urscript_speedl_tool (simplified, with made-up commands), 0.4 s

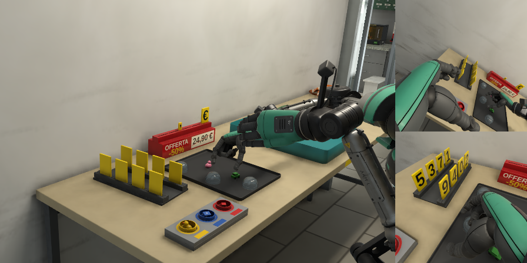R 117 540 1286, -28 82 -50, -88 -1 48, 44, tips 15 7 124, 15 86 126, 6 44 74, -9 40 66, -21 39 59. L 177 290 919, 7 43 90, 100 -5 -5, 96, tips 15 12 123, 21 -106 124, 4 -106 125, -13 -107 122, -28 -104 102. Base. Camera 1480, 2 32 95, 100 -5 0

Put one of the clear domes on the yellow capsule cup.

right: speedl(in_tool([-0.117, 0.078, -0.038, -0.18, 0.01, 0.24]), a=5)
right: rq_move(139)
right: set_thumb([0.000, 0.000, 0.000])
right: set_index([0.000, 0.000, 0.000])
right: set_middle([0.000, 0.000, 0.000])
right: set_ring([0.000, 0.000, 0.000])
right: set_little([0.000, 0.000, 0.000])
left: speedl(in_tool([0.000, 0.000, 0.000, 0.00, 0.00, 0.00]), a=5)
left: rq_move(0)
left: set_thumb([0.000, 0.000, 0.000])
left: set_index([0.000, 0.000, 0.000])
left: set_middle([0.000, 0.000, 0.000])
left: set_ring([0.000, 0.000, 0.000])
left: set_little([0.000, 0.000, 0.000])
set_base([0.000, 0.000, 0.000])
